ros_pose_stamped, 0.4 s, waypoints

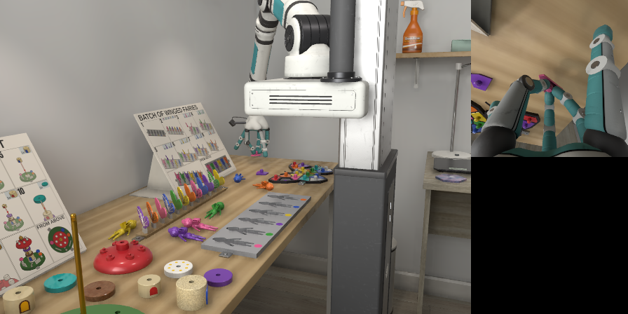R 412 -462 57, 1 0 -100, -50 -87 0, 8, tips 0 -12 145, 99 -32 141, 7 10 145, -7 10 145, -100 -32 140. Base. Camera -257 1154 407, 42 -88 -21, -91 -42 -2
pose: {position: {x: 0.4124, y: -0.4621, z: 0.0574}, orientation: {x: 0.966, y: -0.257, z: 0.004, w: 0.000}}
gripper: {position: 0.0078}
thumb: {thumb_x: 0.0000, thumb_y: -0.0119, thumb_z: 0.1452}
index: {index_x: 0.0987, index_y: -0.0322, index_z: 0.1408}
middle: {middle_x: 0.0069, middle_y: 0.0097, middle_z: 0.1453}
ring: {ring_x: -0.0071, ring_y: 0.0096, ring_z: 0.1453}
little: {little_x: -0.0999, little_y: -0.0323, little_z: 0.1395}
base: {forward: 0.0000, left: 0.0000, turn_left: 0.000}

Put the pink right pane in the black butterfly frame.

pose: {position: {x: 0.3711, y: -0.4578, z: 0.0566}, orientation: {x: 0.998, y: 0.056, z: 0.000, w: 0.001}}
gripper: {position: 0.0000}
thumb: {thumb_x: 0.0000, thumb_y: 0.0024, thumb_z: 0.1364}
index: {index_x: 0.0995, index_y: -0.0323, index_z: 0.1397}
middle: {middle_x: -0.0003, middle_y: -0.0012, middle_z: 0.1375}
ring: {ring_x: 0.0001, ring_y: -0.0011, ring_z: 0.1375}
little: {little_x: -0.0925, little_y: -0.0303, little_z: 0.1441}
